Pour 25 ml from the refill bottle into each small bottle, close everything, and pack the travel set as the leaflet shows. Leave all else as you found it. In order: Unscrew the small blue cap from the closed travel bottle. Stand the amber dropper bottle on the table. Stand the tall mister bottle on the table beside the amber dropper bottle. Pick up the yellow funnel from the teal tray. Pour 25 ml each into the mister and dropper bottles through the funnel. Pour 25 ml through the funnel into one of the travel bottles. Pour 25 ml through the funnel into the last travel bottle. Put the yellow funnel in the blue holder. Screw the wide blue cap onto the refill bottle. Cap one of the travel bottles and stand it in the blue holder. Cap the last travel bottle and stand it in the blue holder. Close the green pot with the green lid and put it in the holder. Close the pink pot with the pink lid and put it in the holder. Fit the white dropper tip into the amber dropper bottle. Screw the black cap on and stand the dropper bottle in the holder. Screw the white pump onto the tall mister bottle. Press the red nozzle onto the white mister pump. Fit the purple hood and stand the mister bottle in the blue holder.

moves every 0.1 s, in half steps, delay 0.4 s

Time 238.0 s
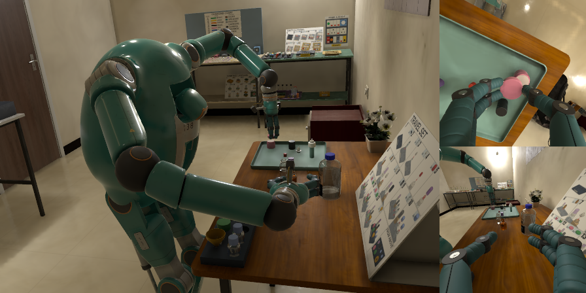C520 R542606477532515593595500467051t500466645i512534647m488533646e453571430 L544626636500600500486500599029t500523645i512477646m488476646e502529684

hold
L490506497
L481510496
L481510496498500500500
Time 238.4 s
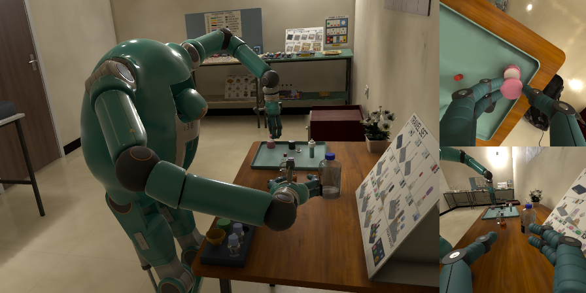C520 R542606477532515593595500467051t500466645i512534647m488533646e453571430 L546628640501600500481500598029t500523645i512477646m488476646e502529684

L488508497
L494510499
L498512500
L500512500
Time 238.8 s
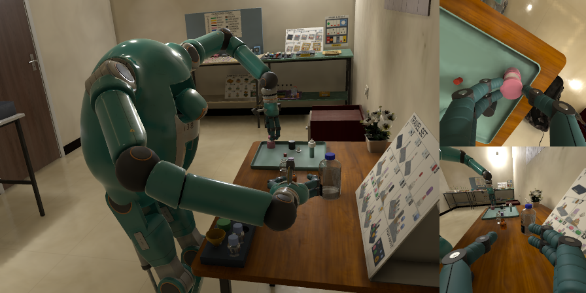C520 R542606477532515593595500467051t500466645i512534647m488533646e453571430 L545629640501600500481500598029t500523645i512477646m488476646e501529684

L500508500
L500504500
hold
hold
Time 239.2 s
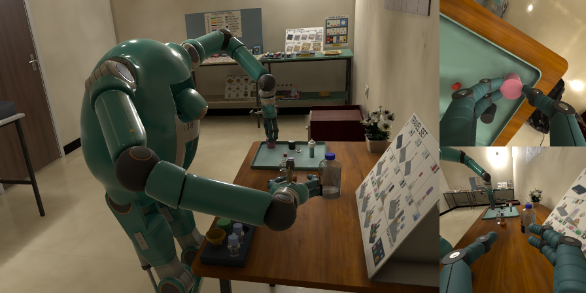C520 R542606477532515593595500467051t500466645i512534647m488533646e453571430 L542632639501600499481501598029t500523645i512477646m488476646e501530684

L500506500
L500514500
L500516500
L500518500
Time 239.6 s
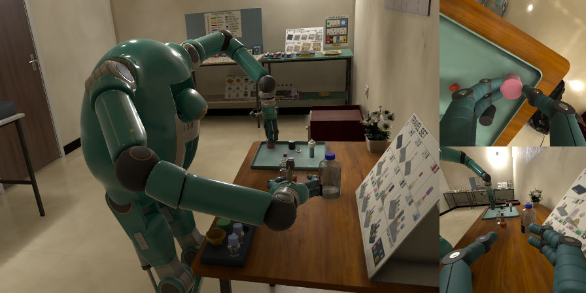C520 R542606477532515593595500467051t500466645i512534647m488533646e453571430 L543633639501600499481501598029t500523645i512477646m488476646e501531684

L500518500
hold
L498502500
L498488500
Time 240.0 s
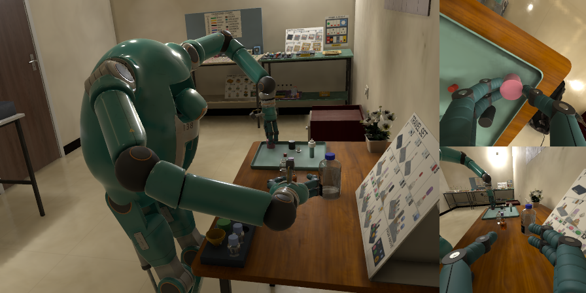C520 R542606477532515593595500467051t500466645i512534647m488533646e453570430 L543634639501600499481501598029t500522644i512477646m488477646e501532684

L500472500
L502462500
L500472500
hold
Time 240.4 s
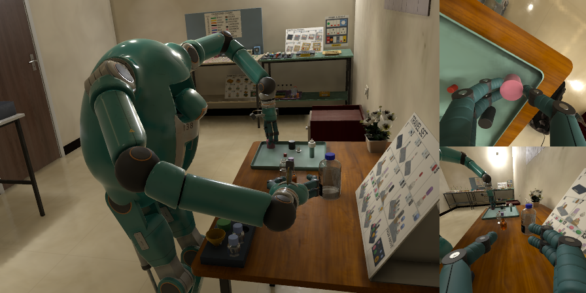C520 R542606477532515593595500467051t500466645i512534647m488533646e453571430 L543634639501600499481501598028t500523644i512478645m488477646e502532684

hold
hold
hold
L496498484500506500500
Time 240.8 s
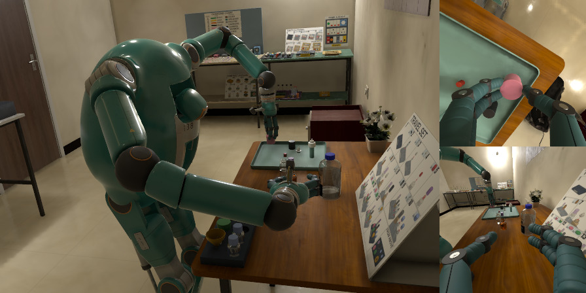C520 R542606477532515593595500467051t500466645i512534647m488533646e453570430 L543628639501600499481501598029t500523644i512477646m488476646e500527684

L490498465500512500500
L480498438500522500500
L474496417500530500500
L470494403500534500500e540550479
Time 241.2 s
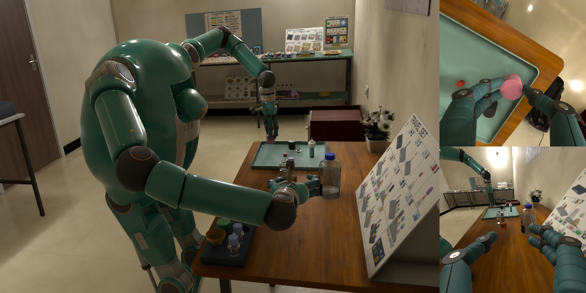C520 R542606477532515593595500467051t500466645i512534647m488533646e453571430 L543628639501600499481501598029t500523644i512477646m488476646e500527684

L468494397500536500500
L465494395500538500500
L465496395500536502500
L467496395500536502500
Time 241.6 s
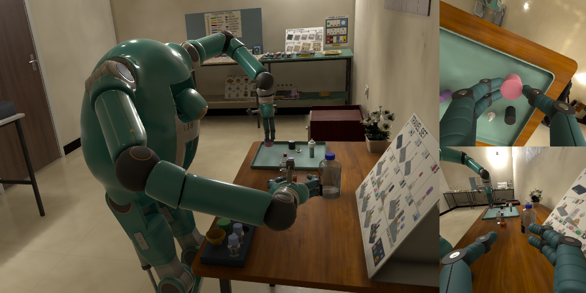C520 R542606477532515593595500467051t500466645i512534647m488533646e453571430 L539627627501600499496501600029t500523644i512477646m488476646e504533683

L465496395500538500500
L465496395500538500500
L465496395500536500500
L467496395500536500500
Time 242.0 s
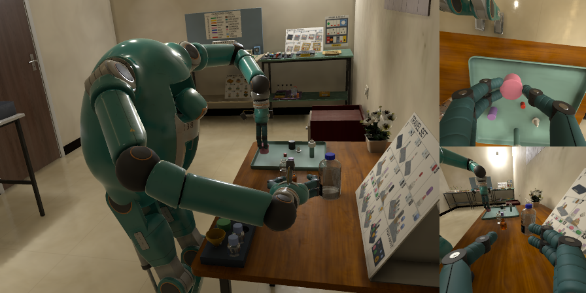C520 R542606477532515593595500467051t500466645i512534647m488533646e453570430 L531626604500600499524501597029t500523644i512477646m488476646e515547675

L468498397500536500500
L468498397500538500500
L466498397500538500500
L466498397500536500500
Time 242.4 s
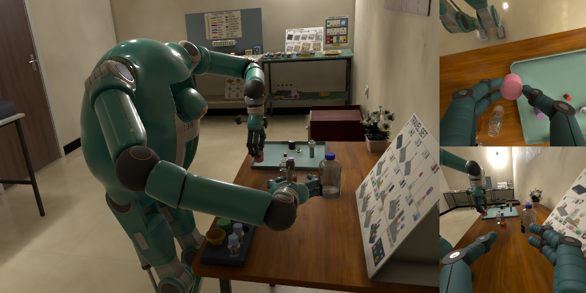C520 R542606477532515593595500467051t500466645i512534647m488533646e453570430 L524625581500600499551501586029t500523644i512477646m488476646e528562656

L466498397500536500500
L465496395498538500500
L468496397498538500500
L468498397498536500500
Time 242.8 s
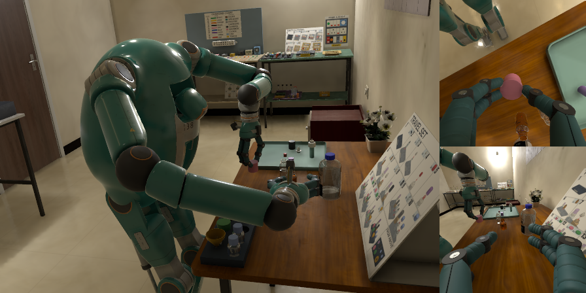C520 R542606477532515593595500467051t500466645i512534647m488533646e453570430 L517624559500600500573500568029t500523644i512477646m488476646e536569631

L468498397500536500500
L466496397500536500500
L466498397498536500500
L468498397498538500500
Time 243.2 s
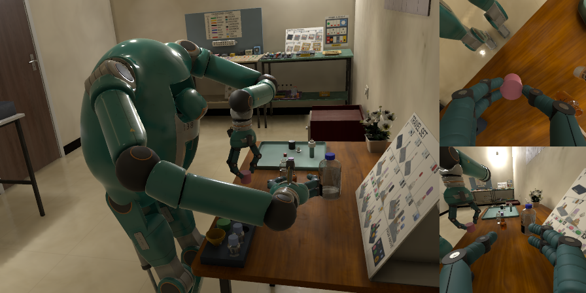C520 R542606477532515593595500467051t500466645i512534647m488533646e453570430 L509624536500600499589500545029t500523644i512477646m488476646e538570605

L468498399498538500500
L471502407498534500500
L474506419498528500500
L483510446498520498500
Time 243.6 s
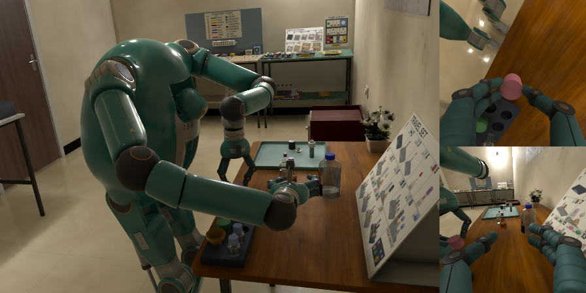C520 R542606477532515593595500467051t500466645i512534647m488533646e453570430 L502623513499600500598501519029t500523644i512477646m488476646e533568581

L490512469498512498500
L497510488
hold
hold
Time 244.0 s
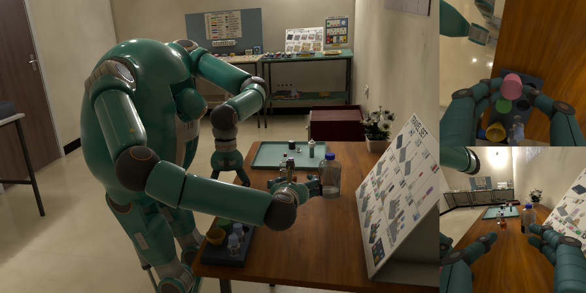C520 R542606477532515593595500467051t500466645i512534647m488533646e453570430 L496624495499600500600501495029t500523644i512477646m488476646e523564563

hold
L501504506498500502500
L501510512496500502500
L501510512
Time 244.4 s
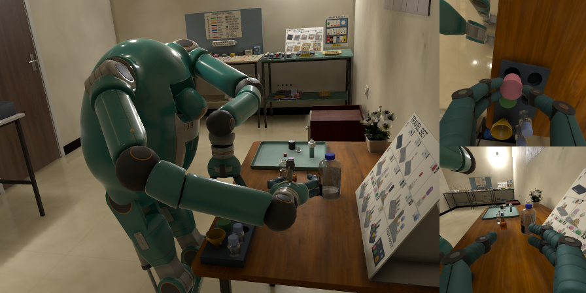C520 R542606477532515593595500467051t500466645i512534647m488533646e453570430 L494626489499600499599501487029t500523644i512477646m488476646e520564559

L501508508498500502500
L500510502
L500512500
L500510500
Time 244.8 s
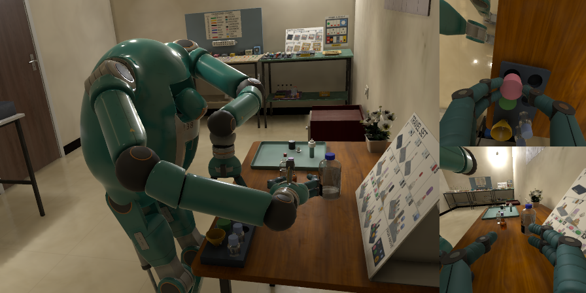C520 R542606477532515593595500467051t500466645i512534647m488533646e453570430 L494627490498600498599501488029t500523644i512477646m488476646e521565561

L500510500
hold
hold
hold
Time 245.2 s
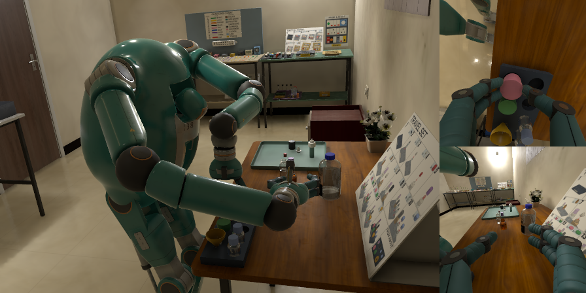C520 R542606477532515593595500467051t500466645i512534647m488533646e453570430 L494629491497600497599502488029t500523644i512477646m488476646e521566563

L500506500
L500512500
L500512500
L500508500
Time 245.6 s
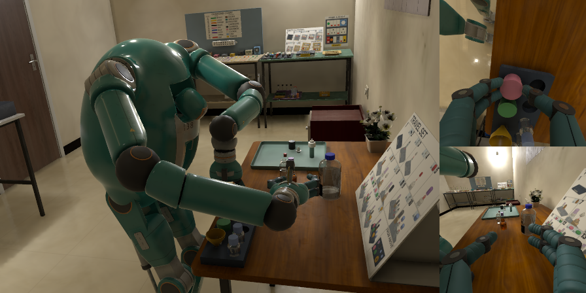C520 R542606477532515593595500467051t500466645i512534647m488533646e453570430 L494630491497600497599502488029t500523644i512477646m488476646e521567563

hold
hold
L500502502500502500500t500482493i500515495m500517494
Lt500494499i500505499m500506499
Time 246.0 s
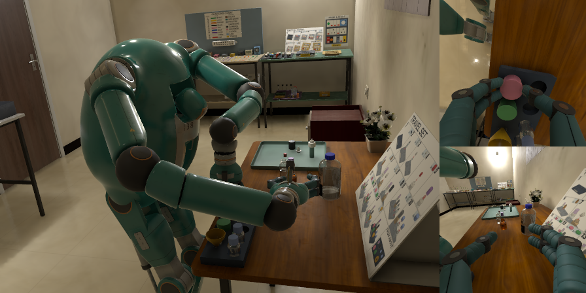C520 R542606477532515593595500467051t500466645i512534647m488533646e453570430 L494632491497600497599502488029t500523644i512477646m488476646e520568563

Lt500501500i500499500m500499500
L500500500502498500500t500502500i500498500m500498500
Lt500502499i500497500m500497500
Lt500503500i500496500m500496500
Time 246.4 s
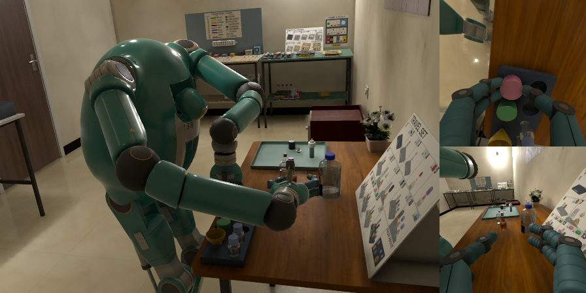C520 R542606477532515593595500467051t500466645i512534647m488533646e453570430 L494632491497600497599502487029t500523644i512477646m488476646e520568563

Lt500507500i500493500m500494500
L500498500
L500486502t500505501
L503470506500496500500
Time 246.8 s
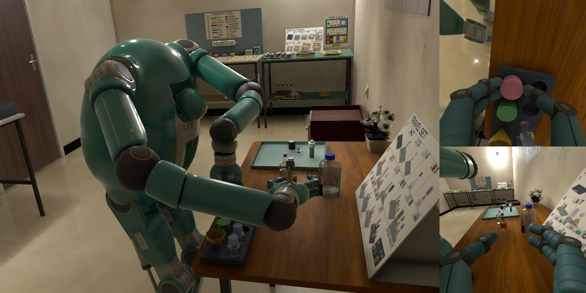C520 R542606477532515593595500467051t500466645i512534647m488533646e453570430 L494632491497600498599502488034t500526645i512475646m488474646e520568562

L513458523500484500500
L525456541500472500500
L538468564500458502500
L546482583502446502500
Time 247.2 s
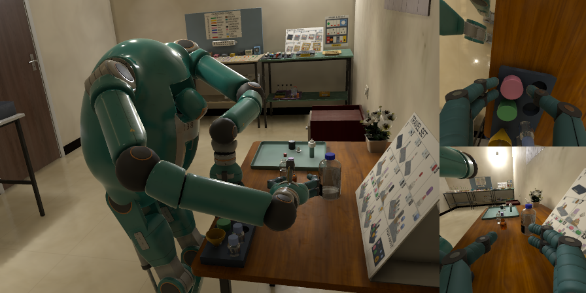C520 R542606477532515593595500467051t500466645i512534647m488533646e453570430 L494631491497600498599502488046t500532645i512469646m488469647e521568563

L553490592502440502500
L554494594502438502500
L554494594504438502500
L554494594504438502500e526504596
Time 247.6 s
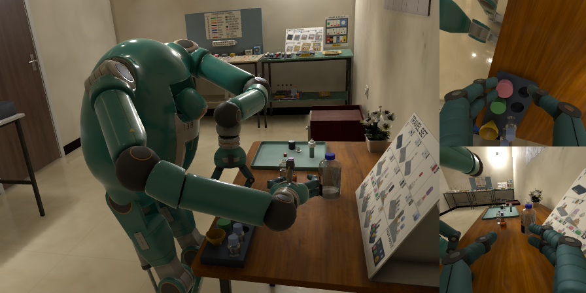C520 R542606477532515593595500467051t500466645i512534647m488533646e453570430 L500623500498600497600503508048t500533646i512468646m488468647e528566571

L553494592502438502500
L554494594502438502500
L554494594502438502500
L554496594502438502500
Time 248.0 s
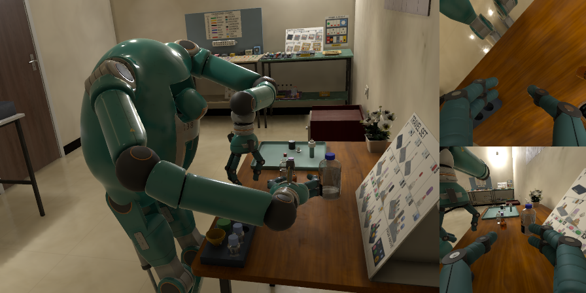C520 R542606477532515593595500467051t500466645i512534647m488533646e453570430 L511621520498600497585503552048t500533646i512468646m488468647e536569592

L553494592502440500500
L553494592502440500500
L553496592502438502500
L556496594502438502500
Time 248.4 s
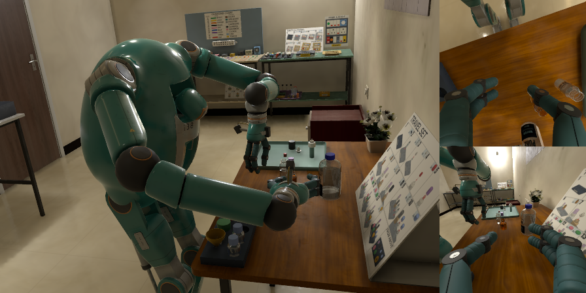C520 R542606477532515593595500467051t500466645i512534647m488533646e453570430 L523619541498600498552503586048t500533646i512468646m488468647e539570615

L554500594502440500500
L554504594502438500500
L554508594502438500500
L554510594502440500500
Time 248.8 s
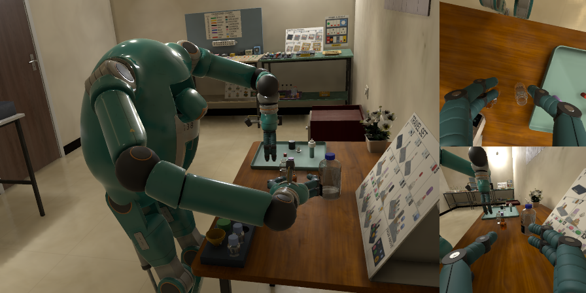C520 R542606477532515593595500467051t500466645i512534647m488533646e453571430 L534618559499600498513502599048t500533646i512468646m488468647e535568637

L556510594502440500500
L554510594502438500500
L553514592500438498500
L551518591500442498500
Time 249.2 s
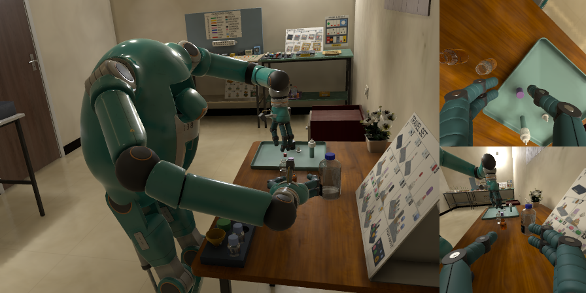C520 R542606477532515593595500467051t500466645i512534647m488533646e453571430 L547619582499600499461501592048t500533646i512468646m488468647e528564655

L546528583502448500500
L538536568502456500500
L526536545502470498500
L515530526500484498500
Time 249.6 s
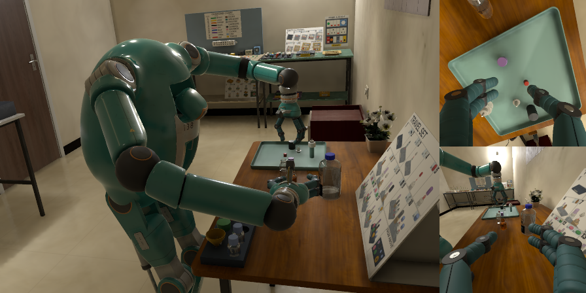C520 R542606477532515593595500467051t500466645i512534647m488533646e453571430 L559621603499600499423500564048t500533646i512468646m488468647e521559667

L505518511
L500506502500498500500
hold
hold
